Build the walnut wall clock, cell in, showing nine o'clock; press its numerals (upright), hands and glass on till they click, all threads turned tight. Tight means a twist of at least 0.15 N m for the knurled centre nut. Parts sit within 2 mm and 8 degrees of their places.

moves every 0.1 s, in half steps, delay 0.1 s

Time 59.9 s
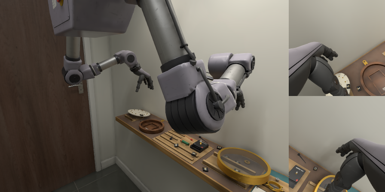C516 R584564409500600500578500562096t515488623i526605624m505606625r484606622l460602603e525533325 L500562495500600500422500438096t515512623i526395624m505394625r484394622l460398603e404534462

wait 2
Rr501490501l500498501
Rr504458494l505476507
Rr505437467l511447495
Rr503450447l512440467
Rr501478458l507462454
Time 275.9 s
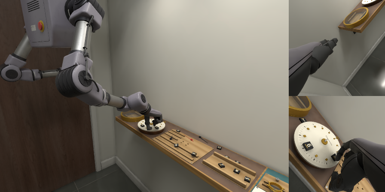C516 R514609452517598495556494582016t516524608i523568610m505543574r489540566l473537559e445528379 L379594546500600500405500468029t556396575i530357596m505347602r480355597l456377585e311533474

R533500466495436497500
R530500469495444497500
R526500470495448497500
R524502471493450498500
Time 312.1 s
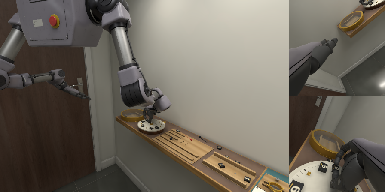C516 R503613491477595520469473591008t515528609i522556610m505545563r488543556l472540550e491542394 L380594510500600500417500444029t556396575i530357596m505347602r480355597l456377585e334533423

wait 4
Rt501506498i499492494
R497500499t501503499i500497498
Rt500499500i500501500
hold
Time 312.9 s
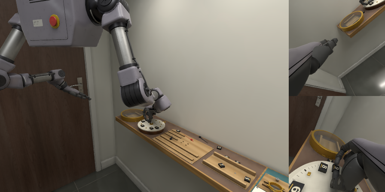C516 R503613491477595521469473591008t515528609i522557610m505545563r488543556l472540550e491542393 L380594510500600500417500444029t556396575i530357596m505347602r480355597l456377585e334534423

Ri500501500
Rt500498500i500501500
Rt500497500i500503500
Rt500493500i500507500m500499502r500499502l500499502
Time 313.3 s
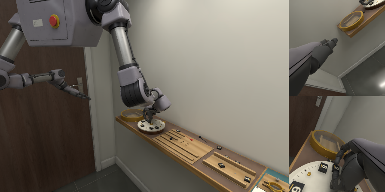C516 R503613491477595521469473591011t515526609i522558610m505545563r488543556l472540550e491542393 L380594510500600500417500444029t556396575i530357596m505347602r480355597l456377585e334534423

Rt501492500i501509500m500499506r500499505l501498505
Rm500498507r500497506l501497506
Rm500499507r500498506l500498505
R499494498t500498500m500500505r500499505l500500504
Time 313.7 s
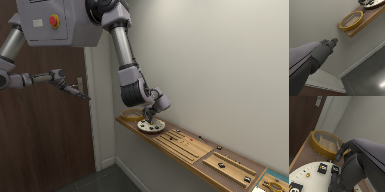C516 R503613491477595521469473591020t516520608i523567610m505543569r489540561l473538556e491542393 L380594510500600500417500444029t556396575i530357596m505347602r480355597l456377585e334534423

R501482497l500500503
R506464492500504500500t500499500m500501502r500500502
R512446486501512502500t500502500
R529450467497534505500t500504500
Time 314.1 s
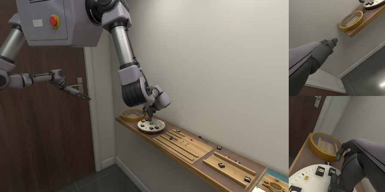C516 R504606490477595521472473592021t516519608i523567610m505543574r489540566l473537559e493540388 L380594510500600500417500444029t556396575i530357596m505347602r480355597l456377585e334534423

R548464446494560508500t500505500
R553480438493574511500t500504500
R550490441493578511500
R543498450495576510500
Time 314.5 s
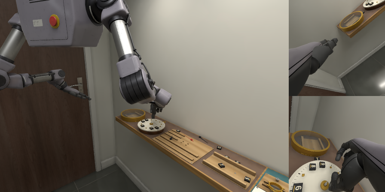C516 R513601480481595525512477597016t516524608i523567610m505544574r489540566l473537559e493533376 L380594510500600500417500444029t556396575i530357596m505347602r480355597l456377585e334533423

R539500453497576509500
R536502457497572509500
R533502460497570509500
R534502462497570509500
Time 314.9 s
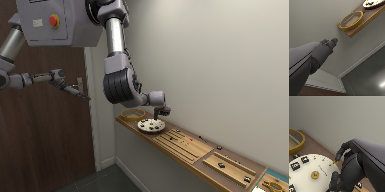C516 R523600470489595530565484574016t516525608i523567610m505544574r489540566l473537559e480531368 L380594510500600500417500444029t556396575i530357596m505347602r480355597l456377585e334533423

R535502459495576510500
R538502456495580510500
R539502458497580511500
R540502455497582511500
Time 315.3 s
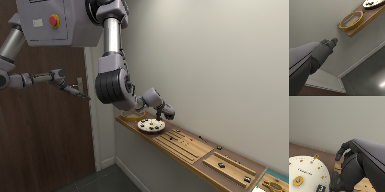C516 R529601462497595531593491537016t516525608i523567610m505544574r489540566l473537559e476531368 L380594510500600500417500444029t556396575i530357596m505347602r480355597l456377585e334534423

R542500455497584511500
R540502455497580511500
R541502453500582513500
R545502450500582513500
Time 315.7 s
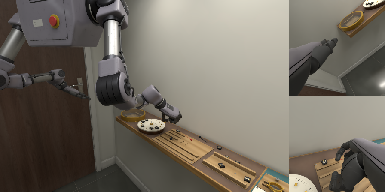C516 R540600452507595530596502472016t516525608i523567610m505544574r489540566l473537559e477534373 L380594510500600500417500444029t556396575i530357596m505347602r480355597l456377585e334533423

R550502446498580513500
R556502440497578511500
R565500430499574511500
R573500421499560509500
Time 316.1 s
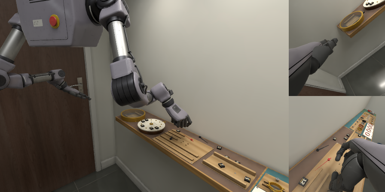C516 R549601441513596525572508431016t516525608i523567610m505544574r489540566l473537559e487534375 L380594510500600500417500444029t556396575i530357596m505347602r480355597l456377585e334533423

R585500407497536505500
R588500404
R590500401
R588498404
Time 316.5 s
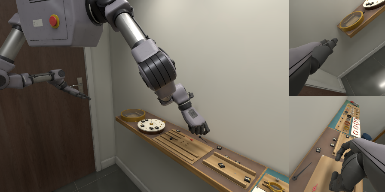C516 R569601420516596522555510417016t516525608i523567610m505544574r489540566l473537559e515513367 L380594510500600500417500444029t556396575i530357596m505347602r480355597l456377585e334533423

R587498406
R587502406
R588516410
R582532423
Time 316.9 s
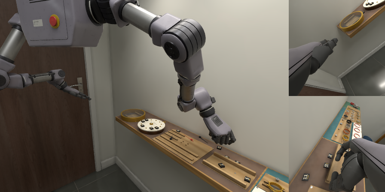C516 R588602401515596522555510417016t516525608i523567610m505544574r489540566l473537559e527497367 L381594510500600500417500444029t556396575i530357596m505347602r480355597l456377585e334533423

R567554447500502500500
R544568475
R522568497
R508550506
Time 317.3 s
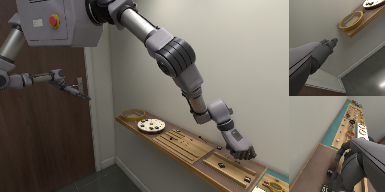C516 R599612393515596522554511417016t516525608i523567610m505544574r489540566l473537559e522510371 L380594510500600500417500444029t556396575i530357596m505347602r480355597l456377585e334534423

R502526506
hold
hold
hold
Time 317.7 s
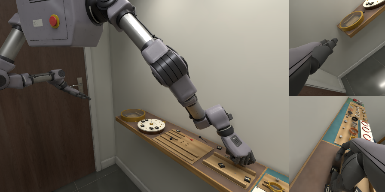C516 R599617394516596522554510417016t516525608i523567610m505544574r489540566l473537559e519518377 L380594510500600500417500444029t556396575i530357596m505347602r480355597l456377585e334534423

hold
R498502501
R497506503
R497508503
R498512501
R500512500
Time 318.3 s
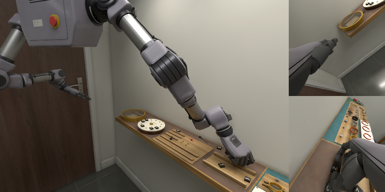C516 R599618395516596522554510417016t516525608i523567610m505544574r489540566l473537559e518520377 L380594510500600500417500444029t556396575i530357596m505347602r480355597l456377585e334534423

R500512500
R500512500
R500510500
R500500500m500500501
